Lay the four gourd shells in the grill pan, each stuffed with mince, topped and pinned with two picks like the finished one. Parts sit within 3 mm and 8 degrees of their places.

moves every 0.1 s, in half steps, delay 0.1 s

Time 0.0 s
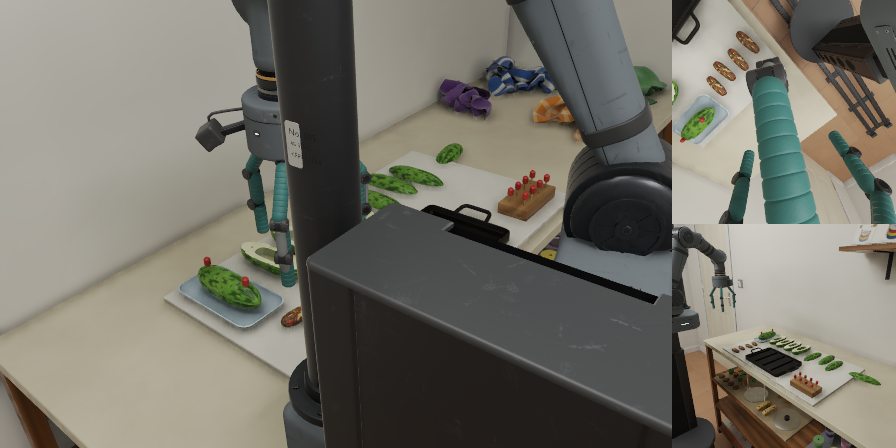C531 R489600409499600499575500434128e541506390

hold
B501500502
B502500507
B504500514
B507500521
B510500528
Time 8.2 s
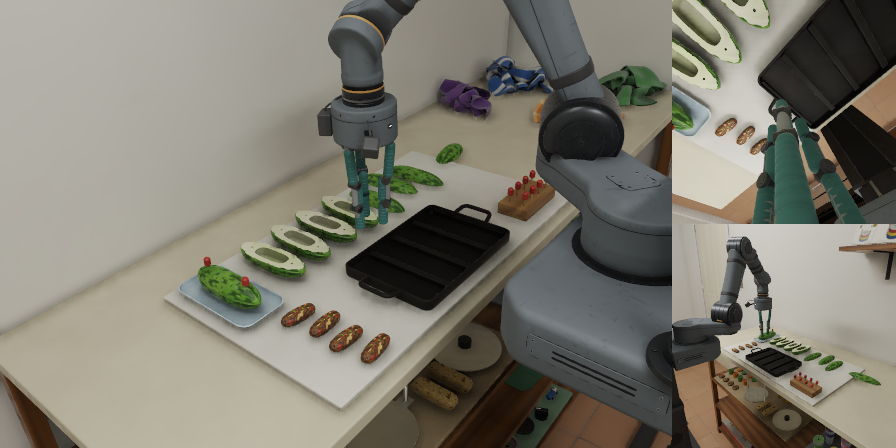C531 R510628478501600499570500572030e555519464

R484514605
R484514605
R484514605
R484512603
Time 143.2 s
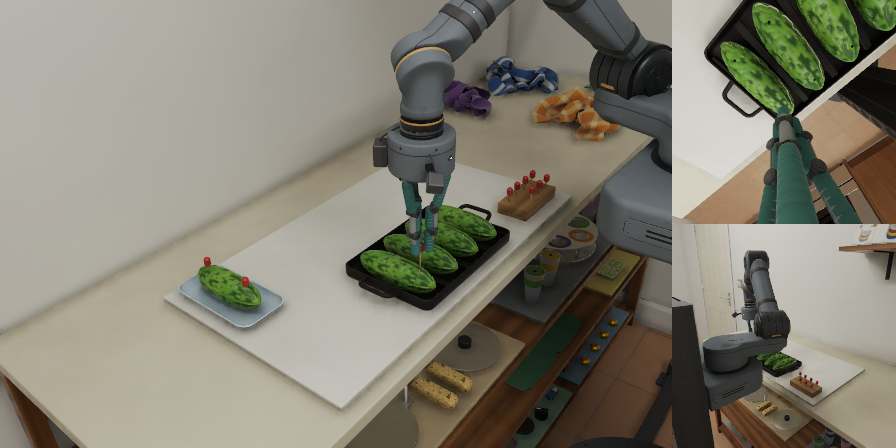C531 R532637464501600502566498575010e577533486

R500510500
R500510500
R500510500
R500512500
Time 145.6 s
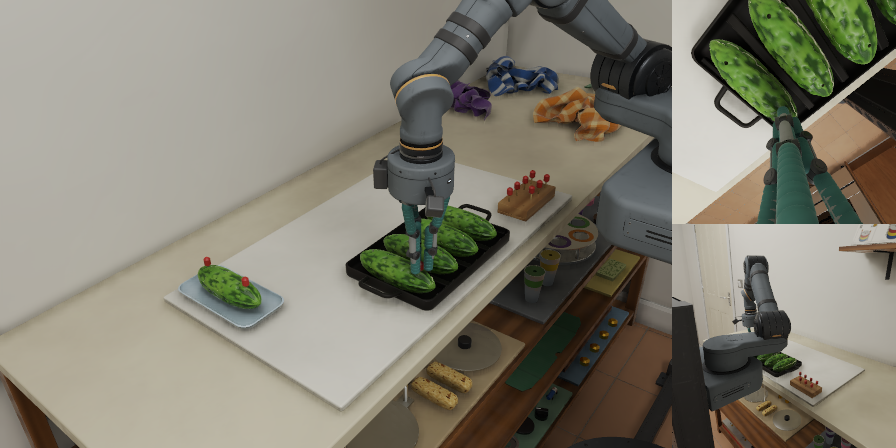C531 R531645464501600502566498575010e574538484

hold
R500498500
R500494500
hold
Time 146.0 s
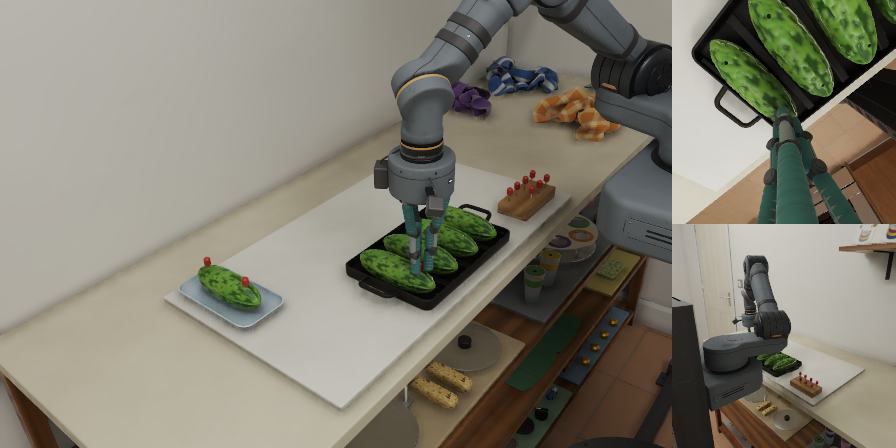C531 R531645464500600502566498575010e574538484

hold
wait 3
R500502500
R500506500
hold
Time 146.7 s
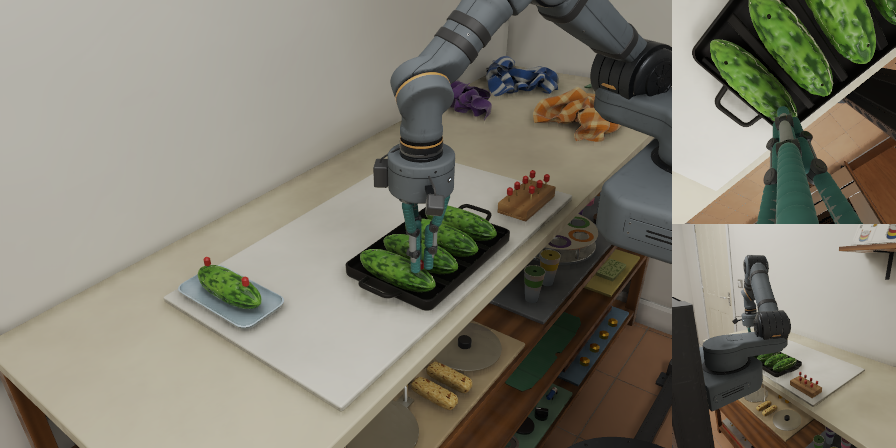C531 R531645464501600502566498575010e574537484

hold
hold
R500502502500500500510
hold
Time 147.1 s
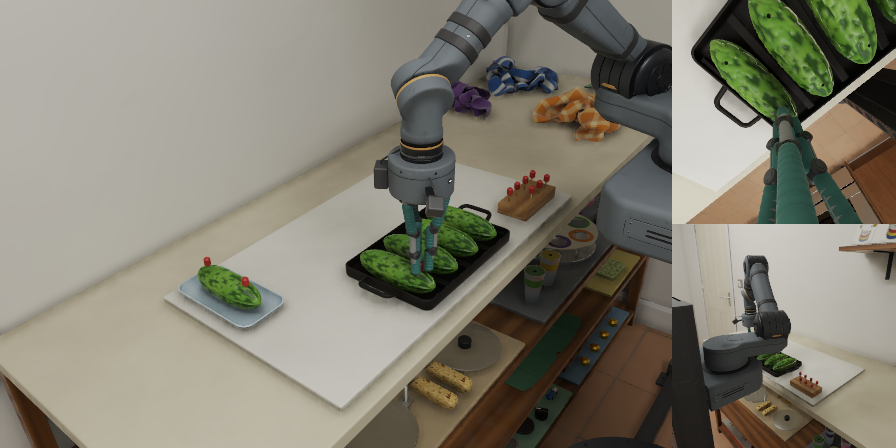C531 R532645464501600502566498575010e574538484

hold
hold
R500496498
R500482500
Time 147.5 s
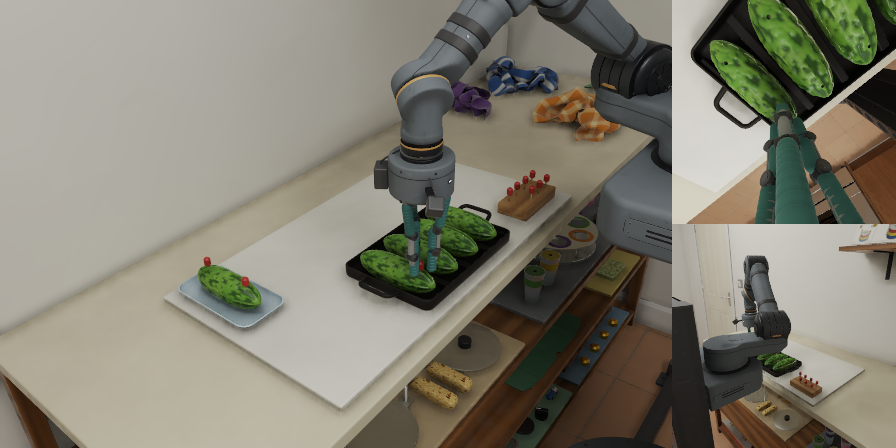C531 R532646465501600502566498575020e574538484

R500466502
R511450516500498500500
R527446533500496500500
R546456560500496500500
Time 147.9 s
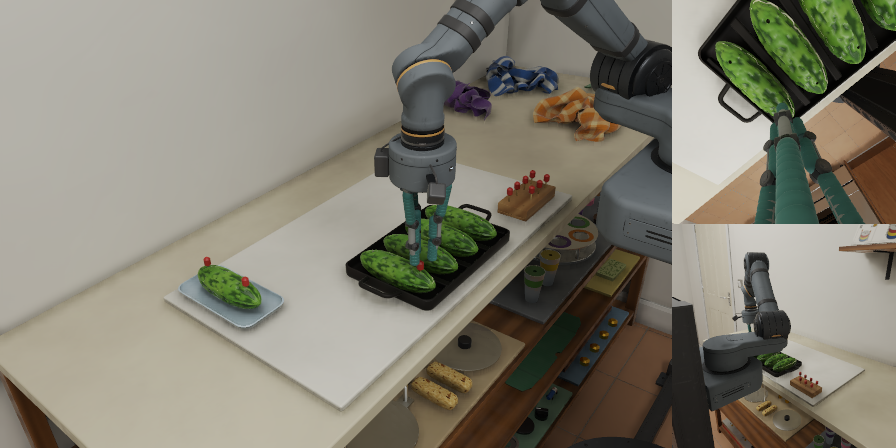C531 R532639466500600502566498575020e577534486

R562472579500494498500
R570488588500494498500
R571496590500494498500
R570498588500494498500
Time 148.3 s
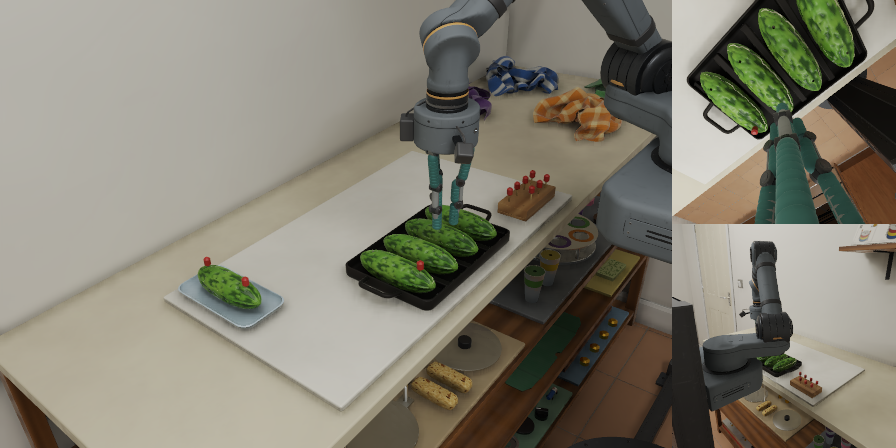C531 R544632481500600501563499578020e590525497

R570500586500494498500
R572500588500494498500
R570500588500496498500
R571500590500496498500
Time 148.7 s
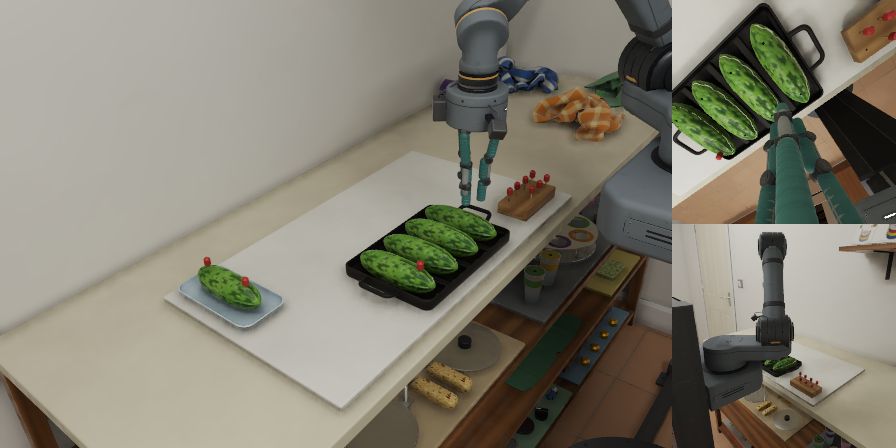C531 R557632498500600501559500580020e604520507

R570502588502494500500
R570506588502494500500
R568514585500494498500
R557526572500496498500
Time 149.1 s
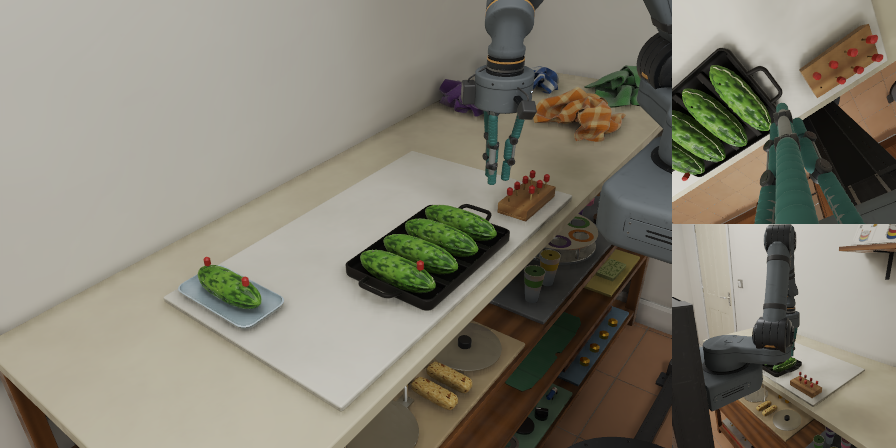C531 R572632517499600501556500583020e617518515

R543536555500496498500
R525536532500496500500
R511530514502496500500e494514509
R503516504
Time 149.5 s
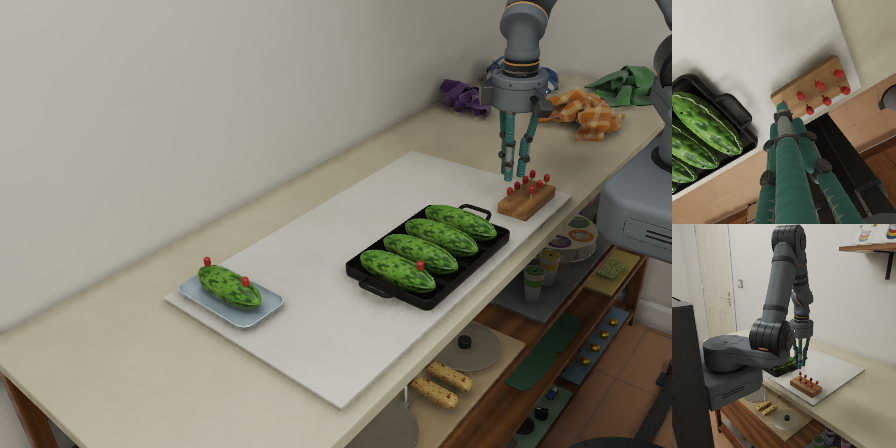C531 R584639532499600499553501585020e619519522

hold
hold
hold
hold
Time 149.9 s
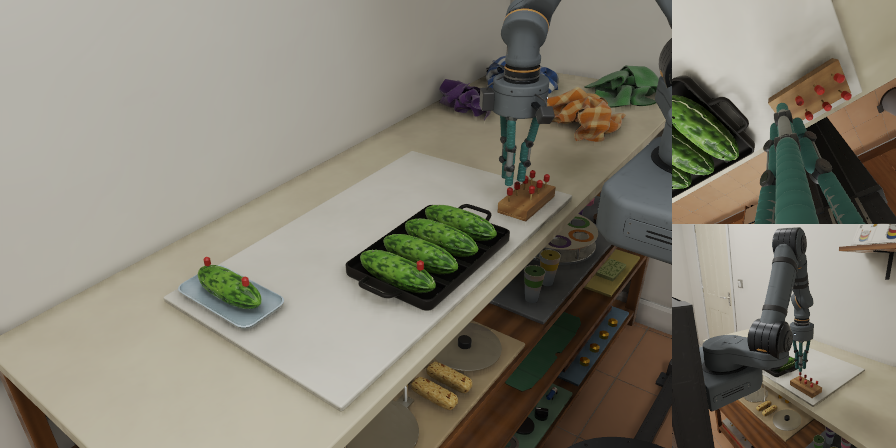C531 R584641532500600500552500585020e619521522

R498508500
R496516499
R496520499
R498520500
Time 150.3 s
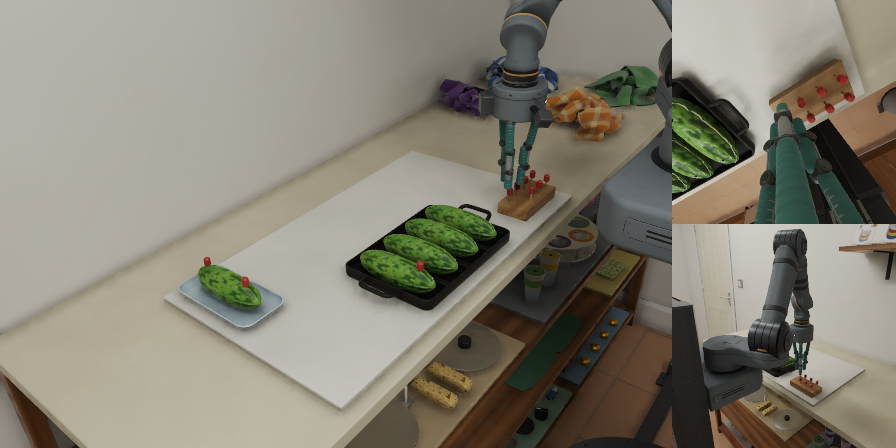C531 R584644532500600500552500585020e617522522

R500522500
R500520500
R500516500
R500510500
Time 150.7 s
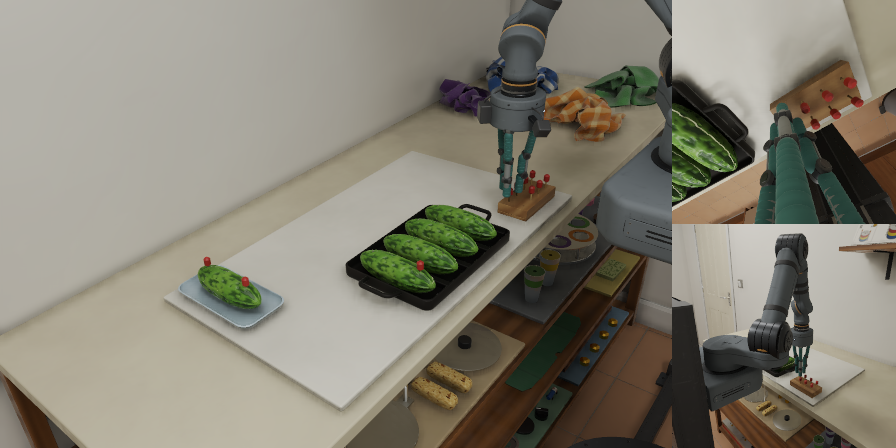C531 R583648532500600500552500585020e614524523

hold
hold
hold
R500500500500500500488
hold
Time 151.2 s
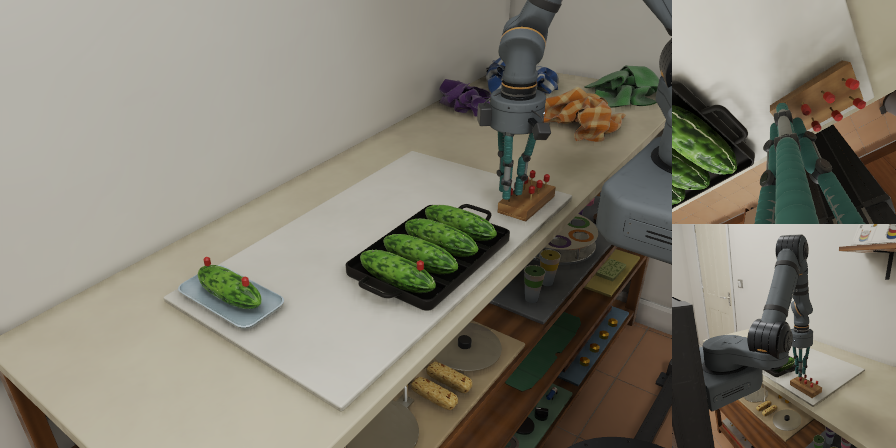C531 R583649532500600500552500585020e613525523

hold
hold
R500500500500500500495
hold
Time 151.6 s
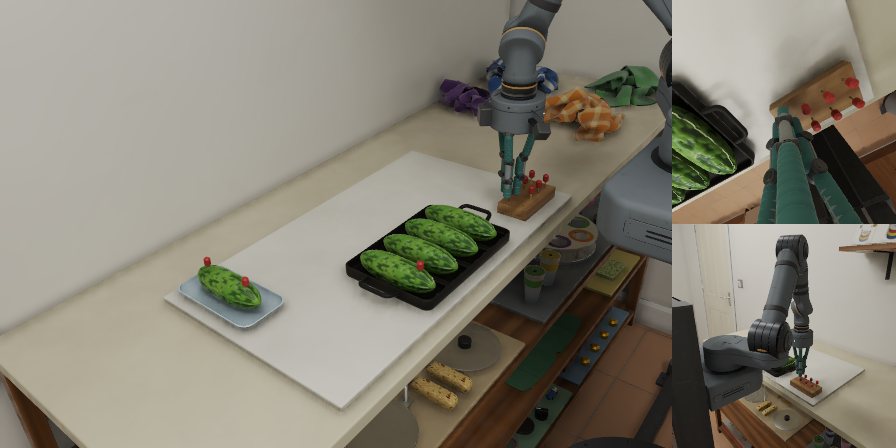C531 R584649532500600500552500585011e613525523

hold
R500500500500500500504
R500494500
R500484500
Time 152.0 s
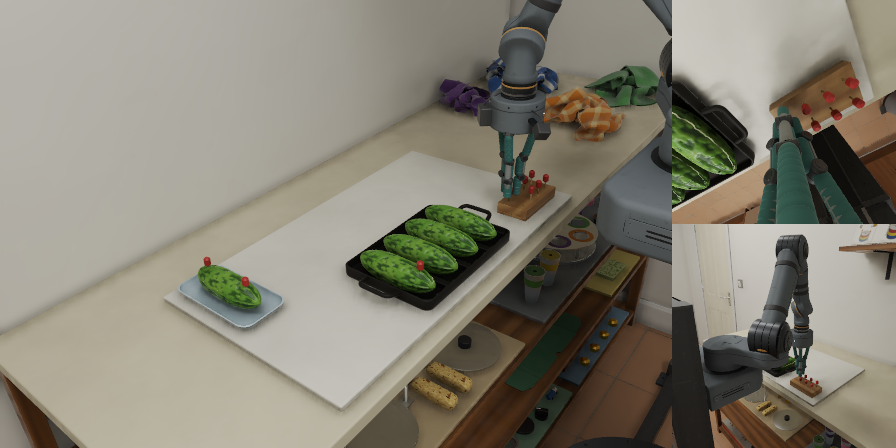C531 R584649532500600500552500585011e613525523

R500472500
R500460500
R489454494
R469454479
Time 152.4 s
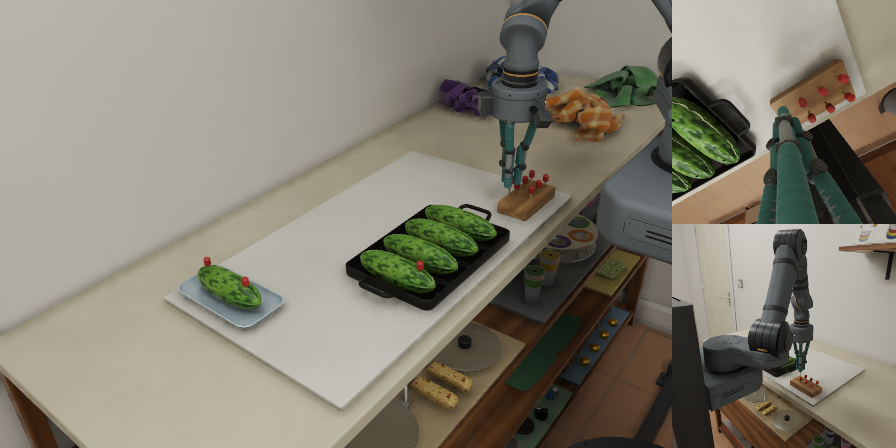C531 R583642532499600500552500585011e617522522

R446464462
R424476448
R412484438
R410490436
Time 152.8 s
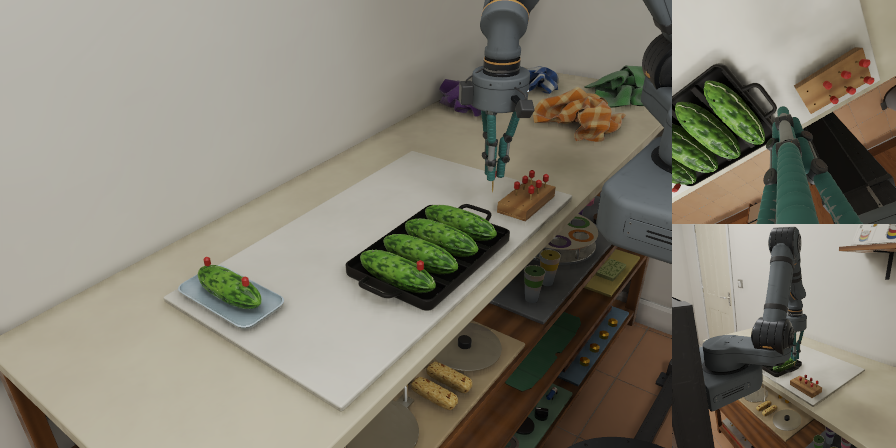C531 R571635523500600500552500585011e614519518

R410492436
R410494436
R408494437
R408494438
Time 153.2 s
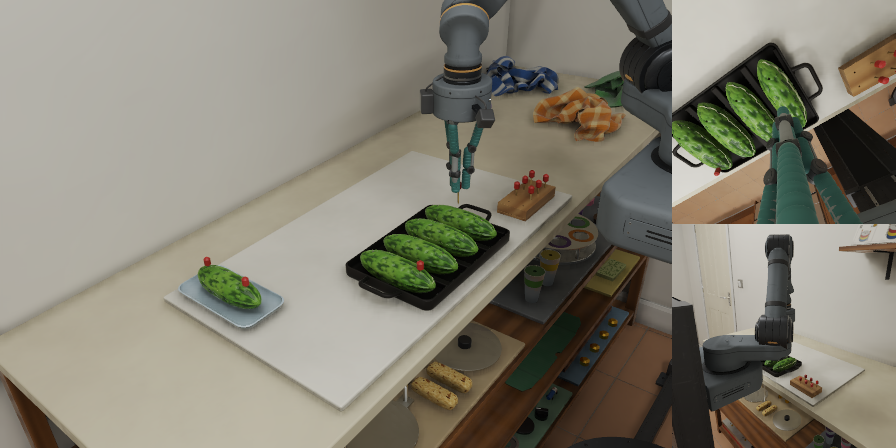C531 R552633509501600500552500585011e599523512

R410494438e437530468
R412494436
R412494436
R410496436
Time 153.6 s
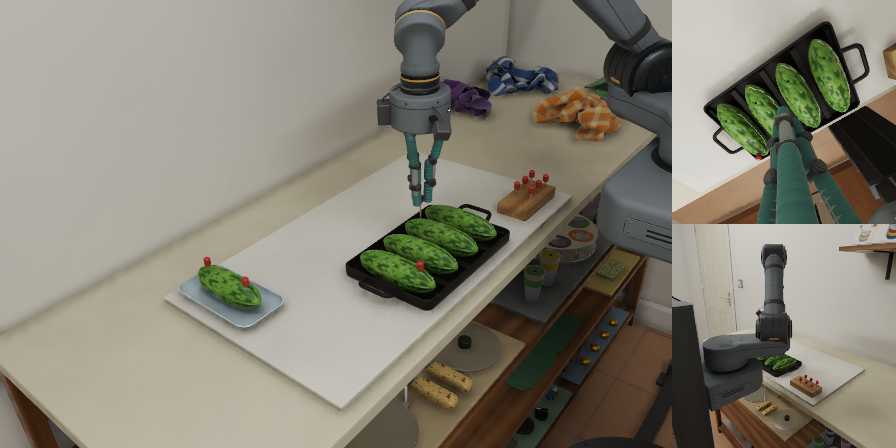C531 R535632497501600500552500585011e584528504

R415502441
R427510449
R448516463
R469518479
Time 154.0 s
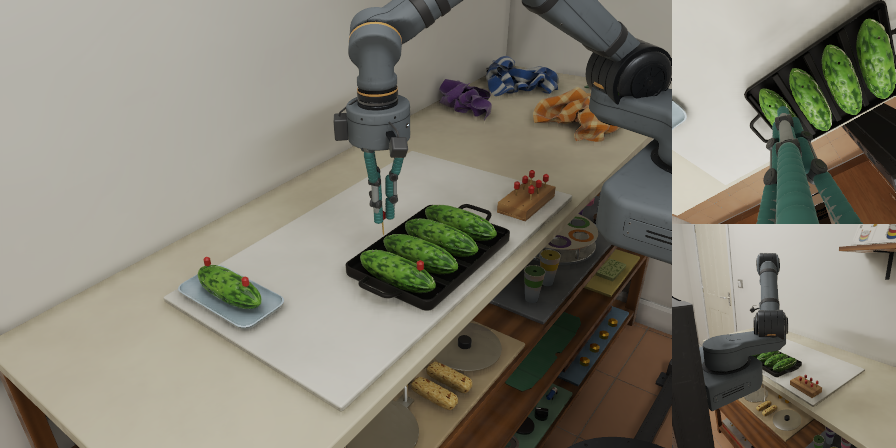C531 R517632484501600500552499585011e569535496

R486516492
R496508499
R500502500500500502500
hold
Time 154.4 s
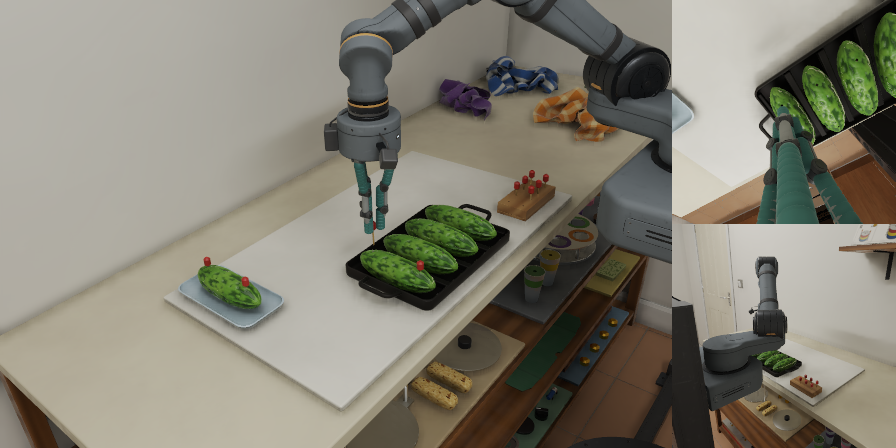C531 R513635481500600500552500585011e565538494

hold
R500502500
R500506498500500502500
R499510496501500504500
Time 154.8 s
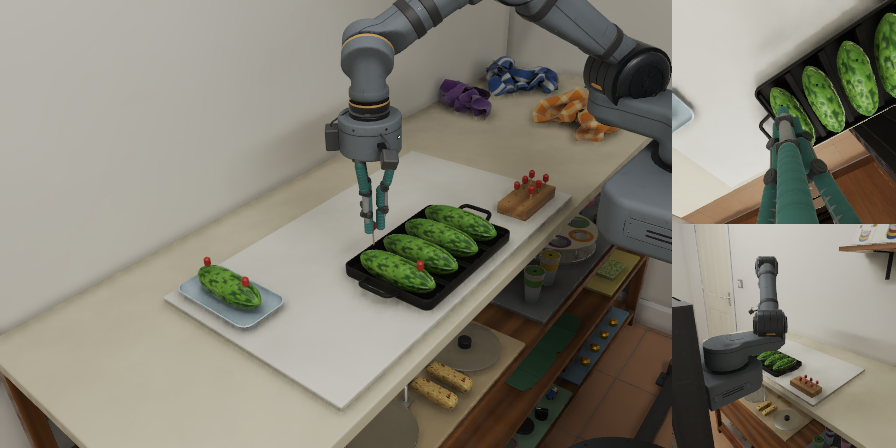C531 R513635481499600500552500586011e566538494

R500510498
R500510500
R498510502
R500510500
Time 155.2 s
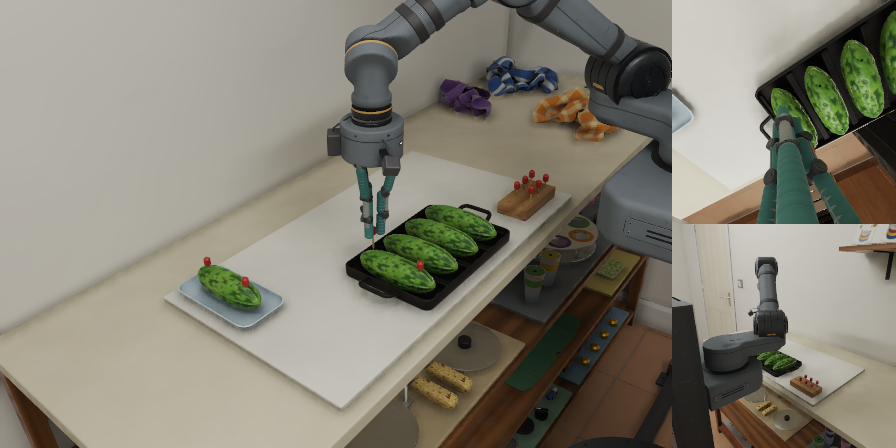C531 R513638481498600501552501586011e566539493

R500510500
R500510500
R500512500
R500512500
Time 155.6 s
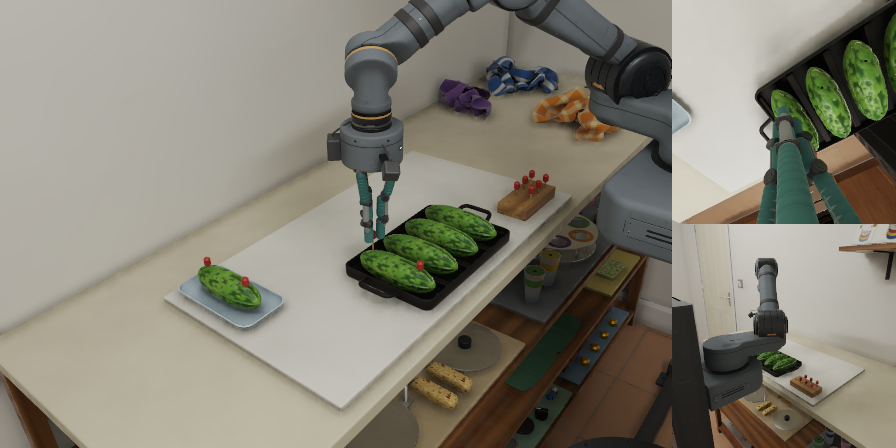C531 R512640481498600501552501585011e565540493

R500510500
R500510500
R500510500
R500510500
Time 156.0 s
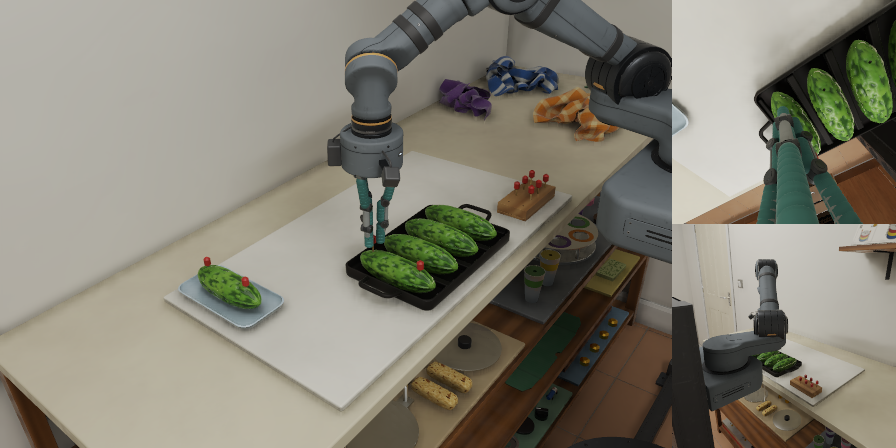C531 R512642481498600501552501585011e565541493

R500510500
R502510500
R502508500
R500506500
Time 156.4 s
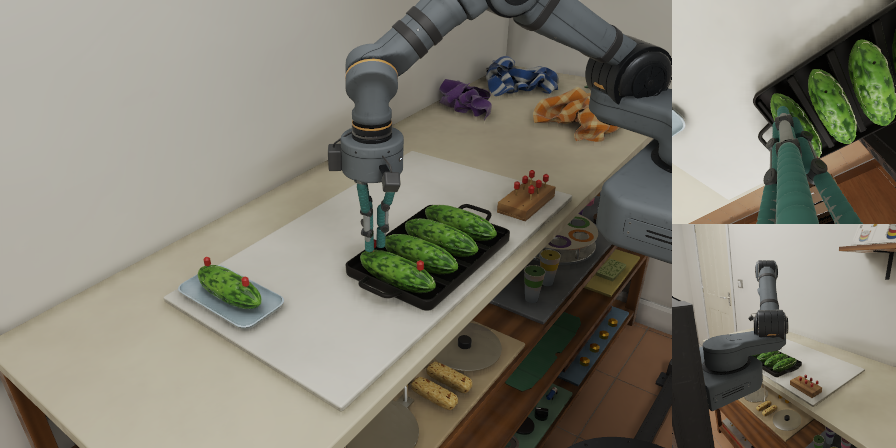C531 R513644481498600501552500585011e564542493

R498504500
R498504500
R500506500
R500506500
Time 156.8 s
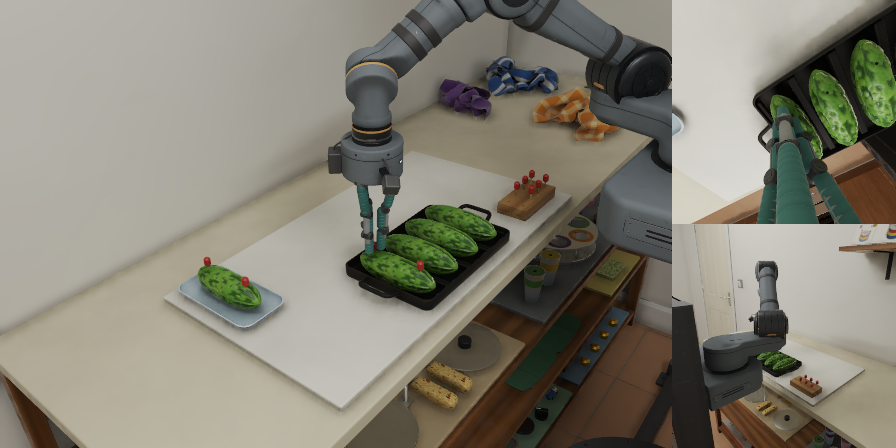C531 R513645481498600501552501585011e564543493

R500508500
R500510498
R502510498
R500500500
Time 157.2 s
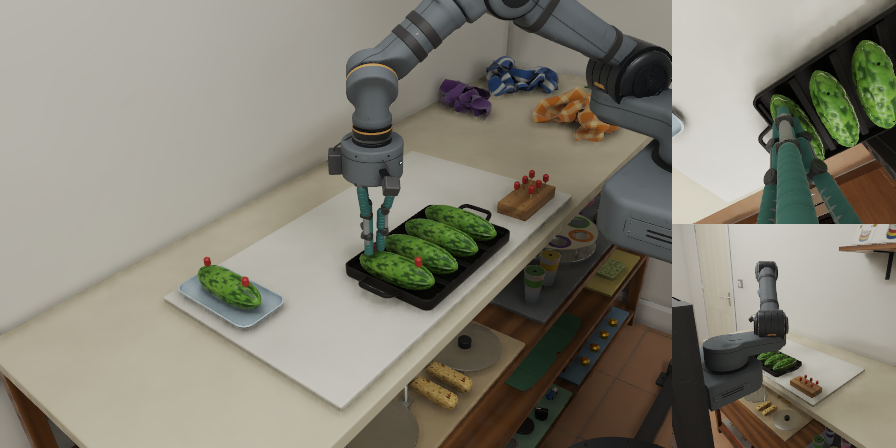C531 R512646481498600501552501585011e564543493

R500500500
hold
hold
hold
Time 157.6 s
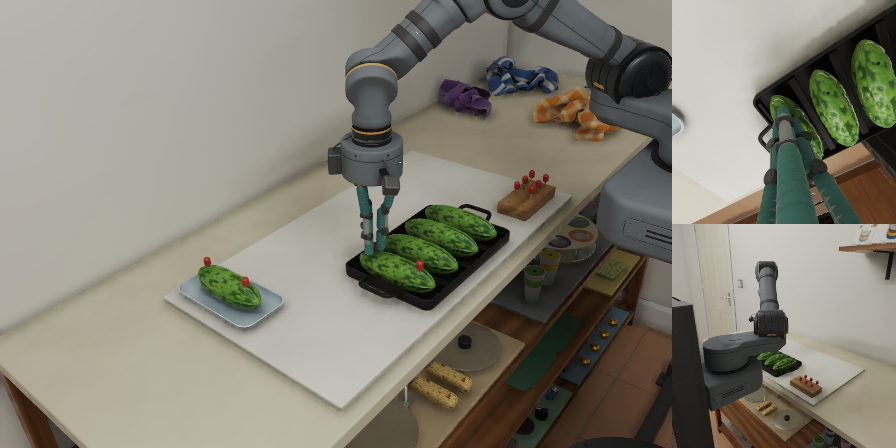C531 R512646481498600501552501585011e564543493

hold
R502498500
R502494500
R500494500
hold
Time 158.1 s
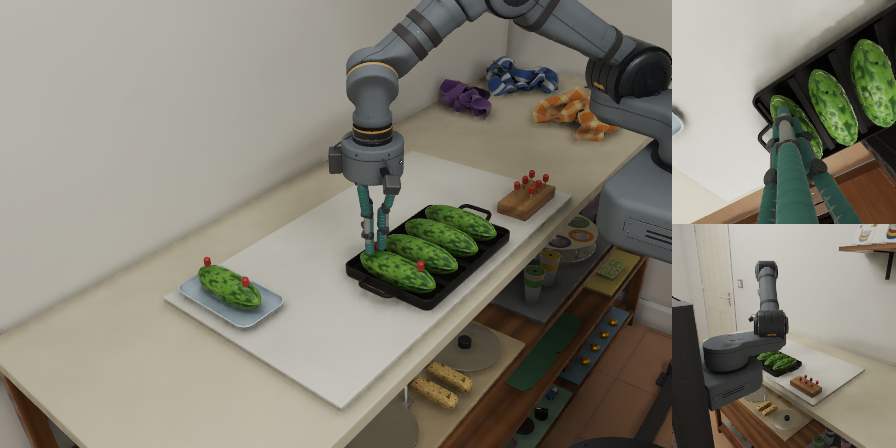C531 R513645481498600501552501585011e564542493

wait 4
R502500500
R502504500
R502506500
hold
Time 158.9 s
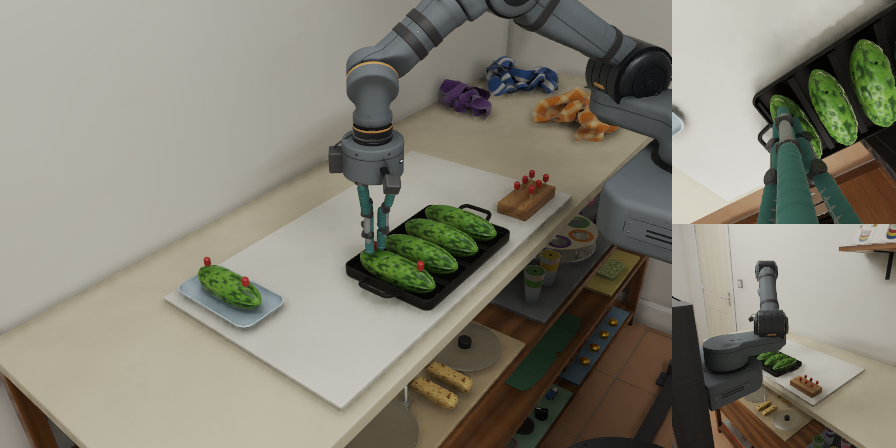C531 R513645481498600501552501585010e564542493

hold
hold
R500502500502500500510
hold
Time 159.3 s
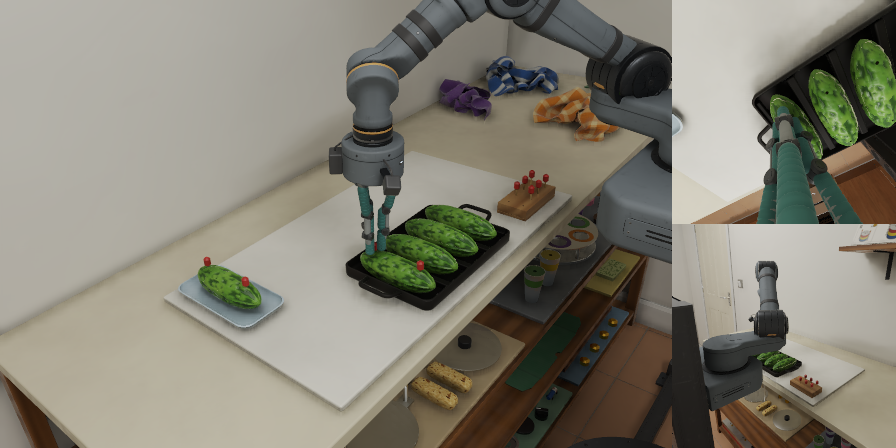C531 R513646481498600501552501585011e564543493

hold
hold
R500490500
R500474500
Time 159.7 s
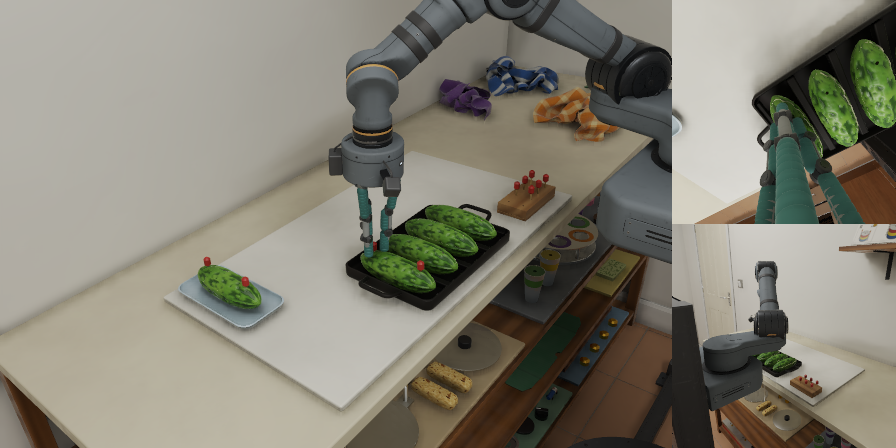C531 R513646481498600501552500585021e564543493

R507458505500496500500
R521446514500490500500
R542452528500484500500
R568472546500480498500
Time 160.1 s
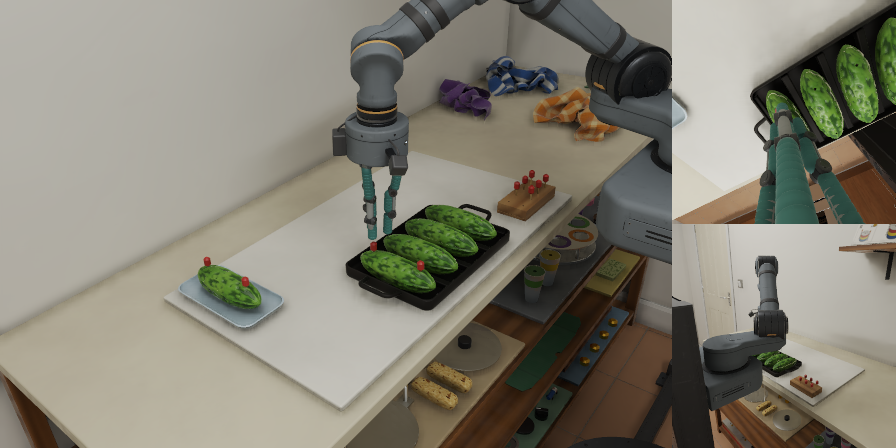C531 R516636483497600501548500588021e568538494

R583490557500478498500
R585498561500476498500
R587500558500476498500
R586500556500478498500
